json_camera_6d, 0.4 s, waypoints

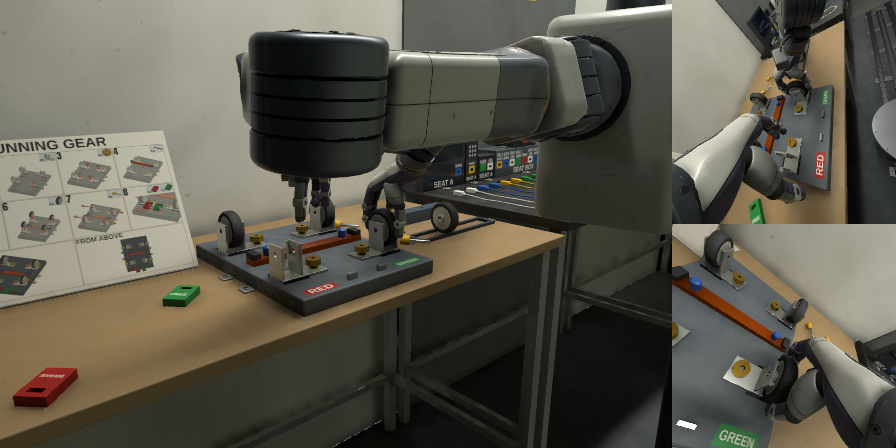R 97 5 1017, 2 96 26, -55 -21 81, 63, tips 15 6 124, 23 89 125, 6 79 124, -10 43 56, -22 42 51. L -39 -28 804, 2 97 25, -26 25 -93, 84, tips 15 3 124, 24 -96 125, 7 -97 125, -10 -40 66, -22 -39 60. Base. Camera 1164, -2 -97 -25
{"right": {"position": [0.097, 0.005, 1.017], "rotation": [-0.835, 0.162, -0.527, -0.550, -0.208, 0.809], "gripper": 0.063, "thumb": [0.015, 0.006, 0.124], "index": [0.023, 0.089, 0.125], "middle": [0.006, 0.079, 0.124], "ring": [-0.010, 0.043, 0.056], "little": [-0.022, 0.042, 0.051]}, "left": {"position": [-0.039, -0.028, 0.804], "rotation": [0.966, 0.046, -0.256, -0.259, 0.250, -0.933], "gripper": 0.084, "thumb": [0.015, 0.003, 0.124], "index": [0.024, -0.096, 0.125], "middle": [0.007, -0.097, 0.125], "ring": [-0.010, -0.040, 0.066], "little": [-0.022, -0.039, 0.060]}, "base": [0.000, 0.000, 0.000]}

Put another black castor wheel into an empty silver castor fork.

{"right": {"position": [0.096, 0.004, 1.017], "rotation": [-0.834, 0.165, -0.527, -0.552, -0.211, 0.807], "gripper": 0.048, "thumb": [0.015, 0.010, 0.124], "index": [0.023, 0.085, 0.126], "middle": [0.006, 0.077, 0.124], "ring": [-0.010, 0.043, 0.056], "little": [-0.021, 0.042, 0.051]}, "left": {"position": [-0.039, -0.030, 0.803], "rotation": [0.967, 0.037, -0.253, -0.255, 0.249, -0.935], "gripper": 0.089, "thumb": [0.015, 0.006, 0.124], "index": [0.024, -0.099, 0.125], "middle": [0.007, -0.100, 0.125], "ring": [-0.010, -0.040, 0.066], "little": [-0.021, -0.039, 0.059]}, "base": [0.000, 0.001, 0.000]}
